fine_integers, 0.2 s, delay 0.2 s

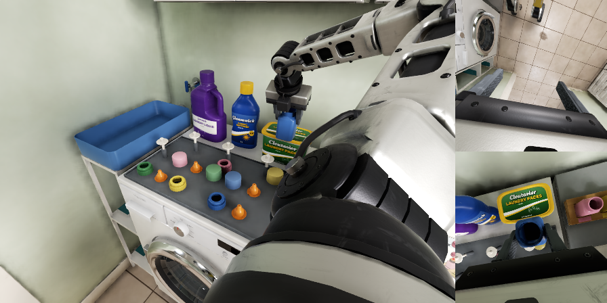R 194 -713 218, -2 -46 -89, -100 6 0, 53. L 379 140 451, 0 0 -100, 0 100 0, 110. Base. Head -63 34. Camera 80 -79 514, 37 -74 -56, -89 -45 0
19405,-71339,21802,18945,-20095,4638,5308,37885,13984,45075,-5,31410,-8,11000,0,0,0,-11010,6003

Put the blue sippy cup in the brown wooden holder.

9326,-72661,21755,18935,-20081,4591,4007,37880,13994,45081,-6,31401,-8,11000,-4,0,0,-11007,6003
